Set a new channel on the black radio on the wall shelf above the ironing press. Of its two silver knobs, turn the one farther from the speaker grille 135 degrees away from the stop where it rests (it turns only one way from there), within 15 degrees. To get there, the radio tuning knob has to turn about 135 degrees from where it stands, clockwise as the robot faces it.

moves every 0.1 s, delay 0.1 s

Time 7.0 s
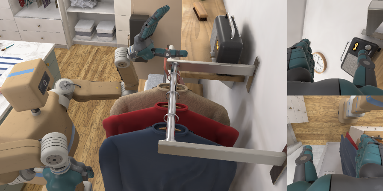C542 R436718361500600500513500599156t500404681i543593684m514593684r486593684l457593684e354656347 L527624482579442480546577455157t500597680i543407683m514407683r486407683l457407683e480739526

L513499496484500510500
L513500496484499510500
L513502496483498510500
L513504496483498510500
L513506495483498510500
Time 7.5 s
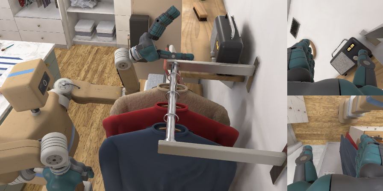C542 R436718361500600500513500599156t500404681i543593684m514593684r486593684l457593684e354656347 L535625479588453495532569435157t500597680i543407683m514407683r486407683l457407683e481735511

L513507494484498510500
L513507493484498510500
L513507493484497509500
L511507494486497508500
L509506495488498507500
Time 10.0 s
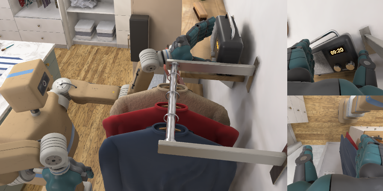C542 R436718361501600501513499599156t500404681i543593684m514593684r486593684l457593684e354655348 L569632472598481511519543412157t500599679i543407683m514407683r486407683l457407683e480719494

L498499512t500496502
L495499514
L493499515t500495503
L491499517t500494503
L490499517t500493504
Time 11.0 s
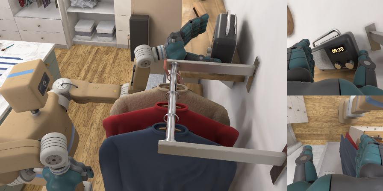C542 R436718361501600501513499599156t500404681i543593684m514593684r486593684l457593684e353655348 L563633480598481511518543411157t500597680i543407683m514407683r486407683l457407683e481722501

L493498512t500492504
L494498511
L494498510
hold
hold
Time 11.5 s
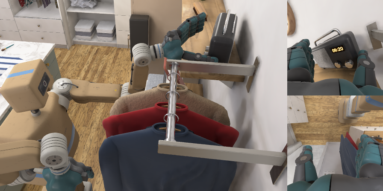C542 R436718361501600501513499599156t500404681i543593684m514593684r486593684l457593684e353655348 L561633482598481511519543412157t500596680i543407683m514407683r486407683l457407683e482722503

hold
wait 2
Lt500495502
L498497504
Lt500497501
L497497503t500500499i500503500m500503500r500503500l500503500
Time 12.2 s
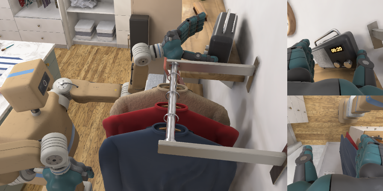C542 R436718361500600501513499599156t500404681i543593684m514593684r486593684l457593684e354656347 L561633483598481512519544412157t500594682i543407683m514407683r486407683l457407683e482722503

L492498501t500502499i500509500m500509500r500509500l500509500
L485497497502500500500t500502499i500512500m500512500r500512500l500512500
L477497496508503502500t500502499i500511500m500511500r500511500l500511500
L472496497513505503500i500511500m500511500r500511500l500511500
L472496502515506504500t500501500i500511500m500511500r500511500l500511500
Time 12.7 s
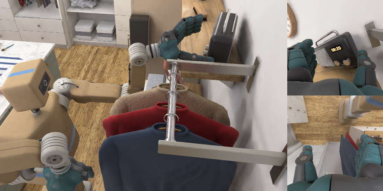C542 R436718361500600500513499599156t500404681i543593684m514593684r486593684l457593684e354656347 L554632482598482508516551415150t500595681i543420684m514420684r486420684l457420684e482722503

L475496506515507504500t500501500i500511500m500511500r500511500l500511500
L478496508516507504500i500511500m500511500r500511500l500511500
L481497508516507504500i500511500m500511500r500511500l500511500
L483497506516507504500i500511500m500511500r500511500l500511500
L486497505516507505500i500511500m500511500r500511500l500511500
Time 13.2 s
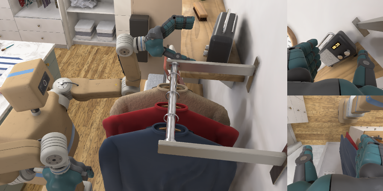C542 R436718362500600501513499599156t500404681i543593684m514593684r486593684l457593684e354656347 L544631483599487493505572431136t500597680i543435684m514435684r486435684l457435684e482718514

L488497505516507505500i500511500m500511500r500511500l500511500
L490497505516507504500i500511500m500511500r500511500l500511500
L493498505515507504500i500511500m500511500r500511500l500511500
L495498504515506504500t500497501i500500499m500500499r500500499l500500499
L497498503516506504500t500488503i500502499m500502499r500502499l500502499
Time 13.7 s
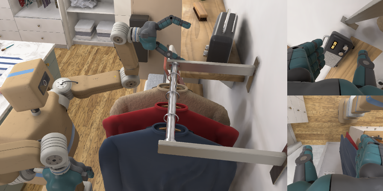C542 R436718361501600501513499599156t500404681i543593684m514593684r486593684l457593684e354656346 L538631484598498479492590456120t500597680i543451684m514451684r486451684l457451684e480710525

L498498501516507504500t500495500i500505500m500505500r500505500l500505500
L499499500515507504500t500492499i500505500m500505500r500505500l500505500
L499498500515507504500t500493498i500505500m500505500r500505500l500505500
L500498499516507504500t500492498
L500498498515506504500t500491499
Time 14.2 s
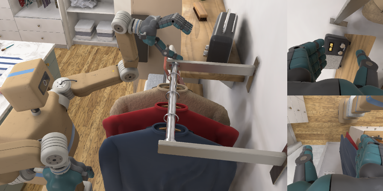C542 R436718361501600500513500599156t500404681i543593684m514593684r486593684l457593684e354656347 L539631484594515469481598490103t500585681i543456683m514456683r486456683l457456683e478699527

L501498499513506503500t500490499
L501498499512505503500t500490499
L500498500509503502500t500489499
L499498501506502501500t500489500
L498499502t500488500
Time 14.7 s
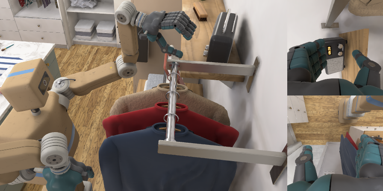C542 R436718361501600500513500599156t500404681i543593684m514593684r486593684l457593684e354656347 L540631483590527466476596514089t500571680i543457683m514457683r486457683l457457683e476693525

Lt500488500
L498499502500500500500t500488500
Lt500488500
Lt500488500
Lt500488500
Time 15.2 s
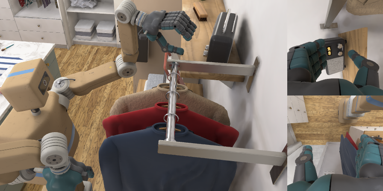C542 R436718361501600500513499599156t500404681i543593684m514593684r486593684l457593684e354656347 L540631483590528465476596516075t500558680i543457683m514457683r486457683l457457683e476693525

Lt500493500i500504500m500504500r500504500l500504500
L498498503t500499500i500501500m500501500r500501500l500501500
L497497504t500496500
Lt500492499i500502500m500502500r500502500l500502500
Lt500497500i500499500m500499500r500499500l500499500
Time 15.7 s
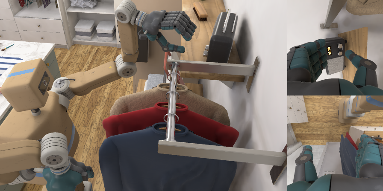C542 R436718361501600500513499599156t500404681i543593684m514593684r486593684l457593684e354656347 L539631483590528465476596516064t500548680i543458683m514458683r486458683l457458683e476692525

hold
hold
Lt500514500i500509500m500509500r500509500l500509500
Lt500514500i500511499m500511499r500511499l500511499
Li500514497m500514497r500514497l500514497
Li500514497m500514497r500514497l500514497
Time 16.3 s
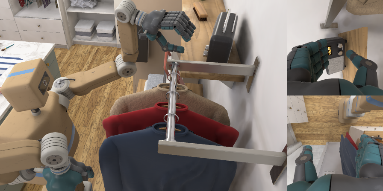C542 R436718361500600500513499599156t500404681i543593684m514593684r486593684l457593684e354656347 L539631483590528465476596515063t500554681i543466683m514466683r486466683l457466683e476692525

Li500514496m500514496r500514496l500514496
Li500512497m500512497r500512497l500512497
Li500511497m500511497r500511497l500511497
Li500510497m500510497r500510497l500510497
Li500510497m500510497r500510497l500510497
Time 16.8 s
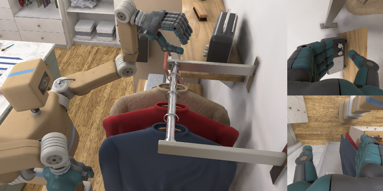C542 R436718361501600500513499599156t500404681i543593684m514593684r486593684l457593684e354656347 L539631483590528465476596515047t500559680i543486678m514486678r486486678l457486678e476692525

Li500509497m500509497r500509497l500509497
Li500509498m500509498r500509498l500509498
Li500509498m500509498r500509498l500509498
L499499501i500507498m500507498r500507498l500507498
L504501500i500507497m500507497r500507497l500507497
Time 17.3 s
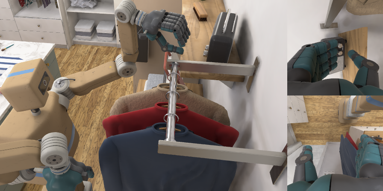C542 R436718361501600500513499599156t500404681i543593684m514593684r486593684l457593684e354656347 L539631483590528465476596515035t500559680i543498674m514498674r486498674l457498674e476692525

L511505498i500505498m500505498r500505498l500505498
L518508495
L523510493
L525508492
L524506492
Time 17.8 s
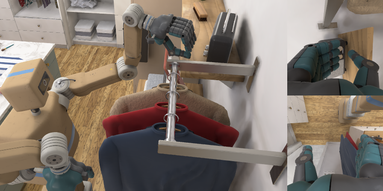C542 R436718361501600500513500599156t500404681i543593684m514593684r486593684l457593684e354656347 L550635479589528465476596516029t500559680i543504672m514504672r486504672l457504672e477696521

L520504493
L516503494
L513501497
L510500498
L506501499
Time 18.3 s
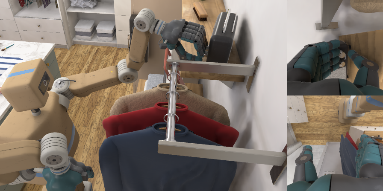C542 R436718361501600500513499599156t500404681i543593684m514593684r486593684l457593684e354656346 L560637475590528465476596516029t500559680i543504672m514504672r486504672l457504672e478696517

L503502500
hold
hold
hold
Lt500489500i500498502m500498502r500498502l500498502
Lt500484500i500501500m500501500r500501500l500501500
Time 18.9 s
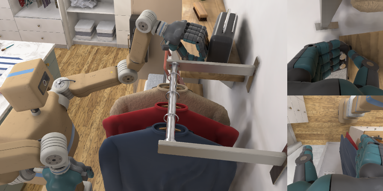C542 R436718361501600501513499599156t500404681i543593684m514593684r486593684l457593684e354656347 L561638475590528466476596516029t500559680i543505672m514505672r486505672l457505672e478697516

Lt500484500
L501499501500501500500t500485500i500501499m500501499r500501499l500501499
Lt500485499
L500499502t500484498i500501498m500501498r500501498l500501498
Lt500485498
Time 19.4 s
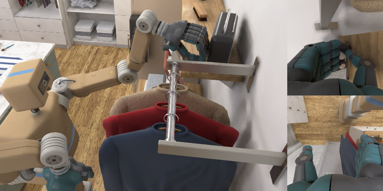C542 R436718361501600501513499599156t500404681i543593684m514593684r486593684l457593684e354656347 L561638475589528465476596516018t500548681i543504672m514504672r486504672l457504672e478697516

Li500503498m500503498r500503498l500503498
L498497503i500504498m500504498r500504498l500504498
Li500505498m500505498r500506498l500505498
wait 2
L498498502504500498500
L498499500510501496500
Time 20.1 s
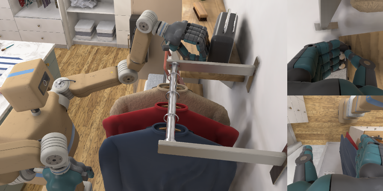C542 R436718361501600500513499599156t500404681i543593684m514593684r486593684l457593684e354656347 L561638475590528466477596518017t500547681i543504672m514504672r486504672l457504672e478697516

L497500499515501494500i500501500m500501500r500501500l500501500
L497500498518500493500
L497501498520500493500i500501499m500501499r500501499l500501499
L497502497521501493500i500502498r500502498
L497502498520501493500i500503497m500503497r500503497l500503497
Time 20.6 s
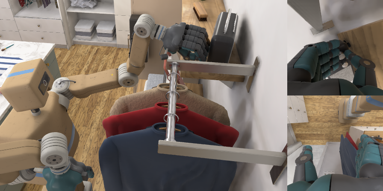C542 R436718361500600500513500599156t500404681i543593684m514593684r486593684l457593684e354656347 L561639473593527474487588545017t500546681i543503673m514503673r486503673l457503673e479699512

L498502498520501493500i500504497m500504497r500505497l500504497
L498503499520501493500
L498503499520501493500i500502500m500502500r500502500l500502500
L498503500520500493500i500503500m500503500r500503500l500503500
L498503500520501493500i500504499m500504499r500504499l500504499
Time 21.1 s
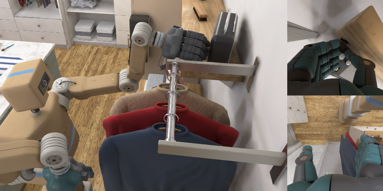C542 R436718361501600500513499599156t500404681i543593684m514593684r486593684l457593684e354656347 L560642472597521484499564577017t500546681i543503673m514503673r486503673l457503673e480705507

L498504500520501493500i500506498m500505498r500506498l500505498
L499504500519501493500i500506497m500506497r500507497l500506497
L500503501516500495500i500507495m500507495r500507495l500507495
L500502502512500496500
L499501502507500498500i500500498m500500498r500500498l500500498
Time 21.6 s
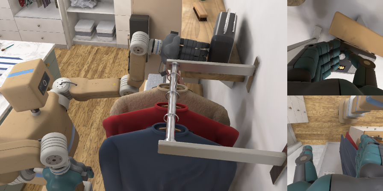C542 R436718361501600501513499599156t500404681i543593684m514593684r486593684l457593684e354656347 L560644471598514489505539592016t500547681i543505673m514505672r486505673l457505672e481712504

hold
hold
Lr500502498
Lt500512500i500504498m500504498r500505498l500504498
Lt500518500i500507497m500507497r500507497l500507497
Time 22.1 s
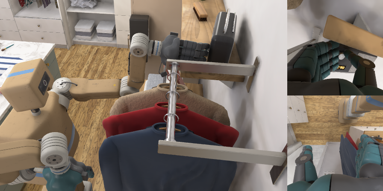C542 R436718361501600500513500599156t500404681i543593684m514593684r486593684l457593684e354656347 L560644471599513490505535593017t500545681i543502672m514502672r486502672l457502672e481713504

Lt500520500i500506498m500506498r500506498l500506498
Lt500518499i500505499m500505499r500505499l500505499
Lt500503499i500502501m500502501r500502501l500502501
Lt500494499i500499502m500499502r500499502l500499502
Lt500488500i500495503m500495503r500496503l500495503
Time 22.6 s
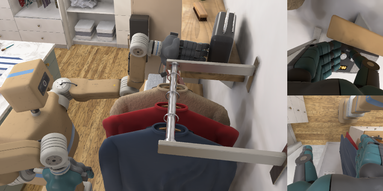C542 R436718361501600501513499599156t500404681i543593684m514593684r486593684l457593684e354656347 L560644470599513489506535594030t500563681i543508672m514508672r486508672l457508672e481713504

Li500493502m500493502r500494502l500493502
L501500504t500493500i500495500m500495500r500495500l500495500
Li500495500m500495500r500495500l500495500
Li500499499m500499499r500499499l500498499
Li500501498m500501498r500501498l500501498
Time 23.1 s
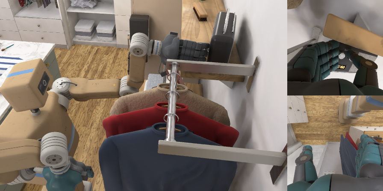C542 R436718362501600500513500599156t500404681i543593684m514593684r486593684l457593684e354655347 L560644471599513490505535593026t500553681i543502672m514502672r486502672l457502672e481713504

Li500504498m500505498r500505498l500504498
Li500505500m500505500r500505500l500505500
L499499502499501501500
L497497502492500503500i500505500m500505500r500505500l500505500
L497494502483499505500i500502501m500502501r500502501l500502501
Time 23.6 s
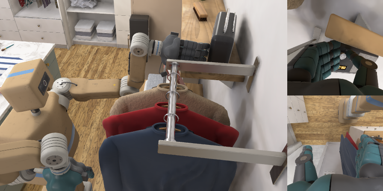C542 R436718361501600501513499599156t500404681i543593684m514593684r486593684l457593684e354656347 L560644471598513489506537593021t500552680i543506672m514506672r486506672l457506672e481713504

L498491503473499509500i500500501m500500501r500501501l500500501
L499489505467499511500i500498500m500498500r500498500l500498500
L500489508465499512500i500495500m500495500r500495500l500495500
L500490508464500513500
L501491509464500513500i500496499m500496499r500496499l500496499
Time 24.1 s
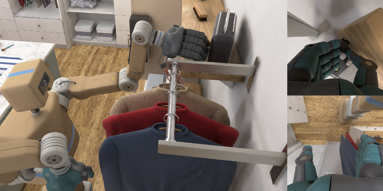C542 R436718362501600500513499599156t500404681i543593684m514593684r486593684l457593684e354656347 L560640472595524480492579561023t500553680i543504672m514504672r486504672l457504672e480702507

L501492509465500512500i500499499m500499499r500499499l500499499
L501496507472500509500i500502499m500502499r500502499l500502499
L501499506481500506500i500503500m500503500r500503500l500503500
L500500504491500503500
hold
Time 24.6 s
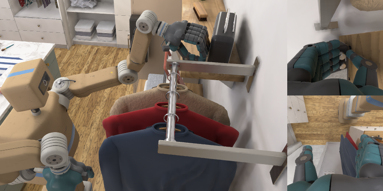C542 R436718361501600500513499599156t500404681i543593684m514593684r486593684l457593684e354656346 L562638475590528466476596516023t500553680i543504672m514504672r486504672l457504672e478697515

L498499502500500500500i500501501m500501501r500502501l500501501
Li500502501m500502501l500502501
L499500502t500486499i500499502m500499502r500499502l500499502
Lt500485499i500500499m500500499r500500499l500500499
Lt500486500i500500498m500500498r500500498l500500498
Lt500485499i500500498m500500498r500500498l500500498
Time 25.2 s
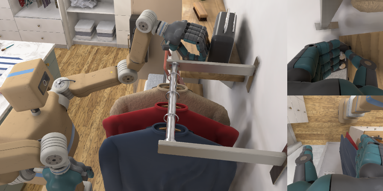C542 R436718361501600500513499599156t500404681i543593684m514593684r486593684l457593684e354656347 L561638475590528466476596515018t500547680i543504673m514504673r486504673l457504673e478697516

Lt500485498i500501497m500501497r500501497l500501497
Li500503497m500503497r500503497l500503497
Lt500486498i500505497m500505497r500505497l500505497
Li500507498m500507498r500507498l500507498
Li500505499m500505499r500506499l500505499
hold
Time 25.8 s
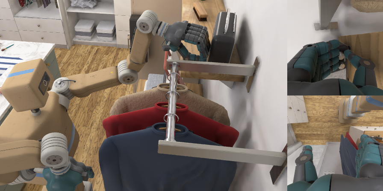C542 R436718361501600500513499599156t500404681i543593684m514593684r486593684l457593684e354656347 L562638474590529466475596515016t500545681i543504673m514504673r486504673l457504673e478697516

hold
L498498501505500497500
L498499500511500495500
L497500499516500494500
L497501498519501493500
L497501498521501492500
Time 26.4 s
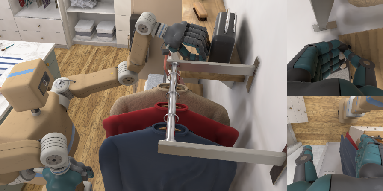C542 R436718361501600500513499599156t500404681i543593684m514593684r486593684l457593684e354656347 L561639474591528470481594528016t500546681i543504673m514504673r486504673l457504673e478698514

L497501498522500492500
L497502498522500492500
L497502499521500493500
L497502499521501493500
L498502500521501492500
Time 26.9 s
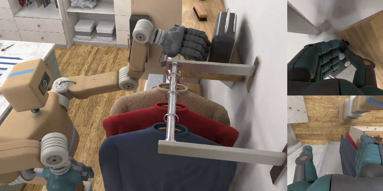C542 R436718361500600500513499599156t500404681i543593684m514593684r486593684l457593684e354656347 L560641472595524481494575566016t500545681i543504673m514504673r486504673l457504673e480703507

L498503500521501492500
L498503500521500492500
L498503500521500492500
L498503501520501493500
L498502501517501494500
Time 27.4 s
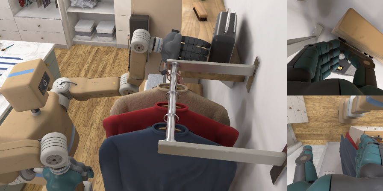C542 R436718361501600500513499599156t500404681i543593684m514593684r486593684l457593684e353656347 L560643471598516489502548588016t500545681i543503673m514503673r486503673l457503673e481710504

L498501501512501495500
L499499502507500497500
L499498502
hold
hold
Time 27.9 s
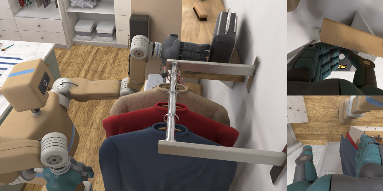C542 R436718361501600500513499599156t500404681i543593684m514593684r486593684l457593684e353656347 L560644471599511492505529595016t500545681i543503673m514503673r486503673l457503673e481714503

L498498502500501500500t500510500i500502498m500502498r500502498l500502498
Lt500516499i500503497m500503497r500503497l500503497
Lt500517500
Lt500514499i500503497m500503497r500503497l500503497
Lt500503500i500501499m500501499r500501499l500501499
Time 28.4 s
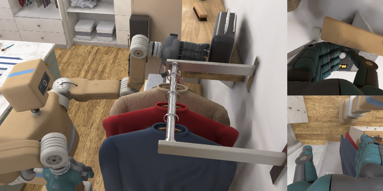C542 R436718361501600501513499599156t500404681i543593684m514593684r486593684l457593684e354656347 L560644470599511491506529595026t500557681i543506671m514506671r486506671l457506671e481714503

Lt500497500i500499501m500499501r500499501l500499501
L500500504t500496500
Li500498502m500498502r500498502l500498502
Li500497503m500497503r500497503l500497503
Li500497503m500497503r500497503l500497503
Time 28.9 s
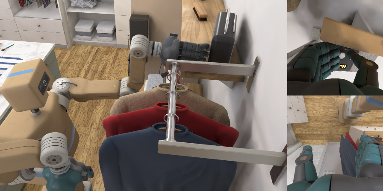C542 R436718362501600500513499599156t500404681i543593684m514593684r486593684l457593684e354656347 L560644471599511491505530595026t500557681i543505672m514505672r486505672l457505672e481714503

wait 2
Lt500499500i500501499m500501499r500501499l500501499
Li500503497m500503497r500503497l500503497
hold
Lt500498500i500503497m500503497r500503497l500503497
Li500503497m500503497r500503497l500503497
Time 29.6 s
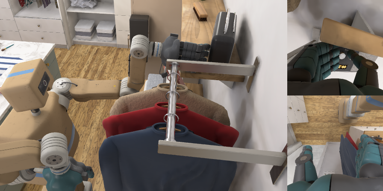C542 R436718361501600500513499599156t500404681i543593684m514593684r486593684l457593684e354656347 L560644471599511491506529595026t500556681i543504672m514504672r486504672l457504672e481714503

L497499503
L492498504498500501500i500501500m500501500r500501500l500501500
L485497506496500501500i500500502m500500502r500500502l500500502
L473493510492500502500i500499503m500499503r500499503l500499503
L464490513488500504500i500498502m500498502r500498502l500498502
